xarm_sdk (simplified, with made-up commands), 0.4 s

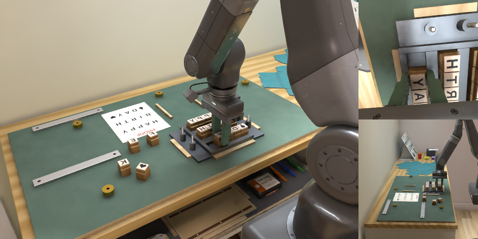R 411 -8 44, 0 0 -100, 100 1 0, 26. Base. Camera -143 423 528, 74 -42 -52, -51 -86 -3
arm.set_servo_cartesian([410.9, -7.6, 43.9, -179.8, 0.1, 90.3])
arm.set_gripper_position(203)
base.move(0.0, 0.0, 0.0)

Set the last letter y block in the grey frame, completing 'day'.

arm.set_servo_cartesian([410.8, -7.8, 43.6, -179.8, 0.1, 90.3])
arm.set_gripper_position(303)
